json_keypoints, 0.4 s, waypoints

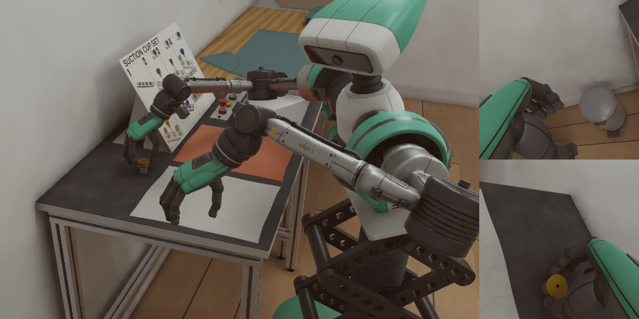R 612 -182 35, -1 0 -100, 94 35 -1, 29, tips 15 23 124, 24 65 125, 6 68 125, -10 40 66, -22 39 60. L 479 276 192, 0 -1 -100, -100 1 0, 52, tips 15 -14 124, 21 -80 126, 4 -81 125, -12 -81 122, -27 -83 109. Base. Camera 489 1087 772, -9 -86 -50, -100 8 4
{"right": {"points": [612.5, -181.4, 154.6, 588.7, -190.1, 34.7, 634.7, -173.2, 34.4], "thumb": [14.8, 22.6, 124.4], "index": [23.7, 65.2, 125.5], "middle": [6.4, 67.9, 125.4], "ring": [-9.8, 40.4, 65.9], "little": [-21.5, 38.9, 59.6]}, "left": {"points": [479.8, 276.6, 312.3, 443.3, 276.1, 192.5, 515.2, 275.4, 192.2], "thumb": [15.4, -13.7, 124.4], "index": [20.9, -80.5, 125.7], "middle": [4.1, -80.7, 125.4], "ring": [-12.4, -81.1, 121.6], "little": [-27.5, -82.7, 109.5]}, "base": [0.0, 0.0, 0.000]}

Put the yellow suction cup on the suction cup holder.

{"right": {"points": [612.4, -181.5, 154.3, 597.8, -186.7, 34.4, 625.3, -176.6, 34.2], "thumb": [15.3, 37.4, 121.4], "index": [22.6, 59.5, 123.4], "middle": [5.5, 58.9, 122.4], "ring": [-9.8, 40.4, 61.1], "little": [-20.4, 40.4, 54.8]}, "left": {"points": [479.9, 276.7, 312.3, 443.2, 276.1, 192.5, 515.5, 275.5, 192.2], "thumb": [15.4, -13.6, 124.4], "index": [21.0, -80.8, 125.6], "middle": [4.1, -80.8, 125.3], "ring": [-12.5, -81.2, 121.6], "little": [-27.5, -83.4, 109.5]}, "base": [0.1, -0.1, 0.000]}
